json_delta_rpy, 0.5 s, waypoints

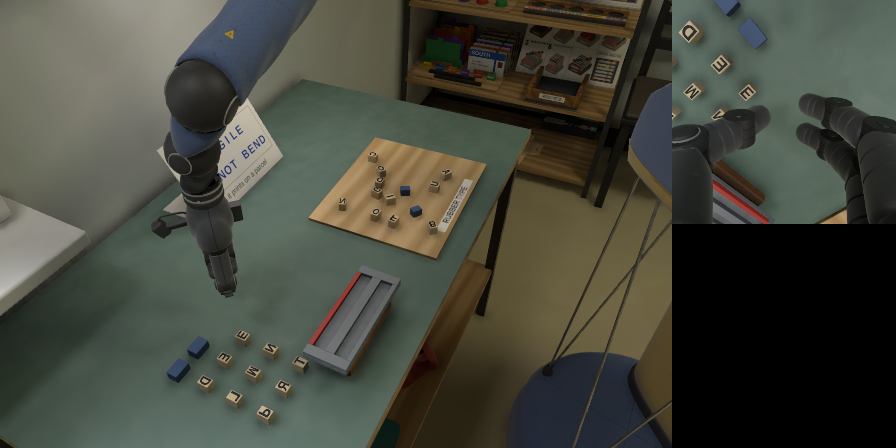R 913 -66 122, 1 -3 -100, 18 -98 3, 24, tips 0 -24 176, 15 23 178, -15 23 178. Camera 783 595 797, -7 -75 -66, -99 14 -4

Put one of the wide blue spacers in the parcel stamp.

{"arm": {"position": {"x": 50.9, "y": 44.8, "z": -52.1}, "rotation": {"roll": 0.0, "pitch": -0.6, "yaw": 18.1}, "thumb": {"thumb_x": 0.0, "thumb_y": 0.3, "thumb_z": 0.6}, "index": {"index_x": 0.0, "index_y": 0.7, "index_z": 0.3}, "middle": {"middle_x": 0.0, "middle_y": 0.3, "middle_z": 0.3}}}
